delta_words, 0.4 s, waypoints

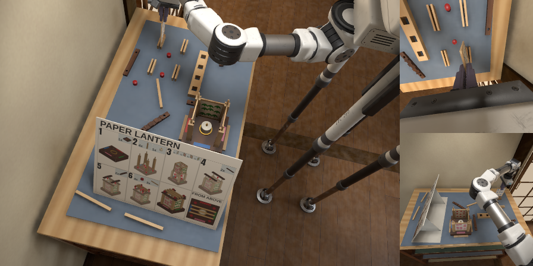R -53 880 903, -5 100 0, -99 -5 12, 4. Base. Camera 1852, 9 90 43, 100 -10 0

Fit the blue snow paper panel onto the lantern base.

R right 46 up 68 near 130 ccw 26 tipright 1 close 4 B500500500
